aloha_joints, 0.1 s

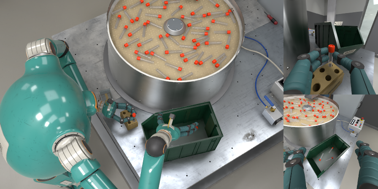R joints 36 69 12 134 -99 74 -84, 459 -227 1105, 65 50 -57, 68 -71 15, 126, tips 0 -75 146, 12 74 147, -12 74 147. L joints 30 42 -78 114 102 46 19, 362 2 790, 79 -61 -4, -61 -79 3, 8, tips 0 13 145, 12 -14 146, -12 -11 146. Torso joints 455. Base. Camera 13 -798 2522, 22 45 -87, 93 -37 4
[0.519, 0.734, -1.354, 1.989, 1.782, 0.809, 0.328, 0.06, 0.000, 0.013, 0.145, 0.012, -0.014, 0.146, -0.012, -0.011, 0.146, 0.624, 1.209, 0.214, 2.332, -1.733, 1.289, -1.459, 1.00, 0.000, -0.075, 0.146, 0.012, 0.074, 0.147, -0.012, 0.074, 0.147, 0.455, 0.000, 0.000, 0.000]

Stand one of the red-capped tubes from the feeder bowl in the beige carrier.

[0.516, 0.726, -1.356, 1.967, 1.762, 0.808, 0.348, 0.00, 0.000, 0.003, 0.141, 0.012, -0.006, 0.144, -0.012, -0.004, 0.144, 0.624, 1.209, 0.214, 2.332, -1.733, 1.289, -1.459, 1.00, 0.000, -0.075, 0.146, 0.012, 0.074, 0.147, -0.012, 0.074, 0.147, 0.455, 0.000, 0.000, 0.000]
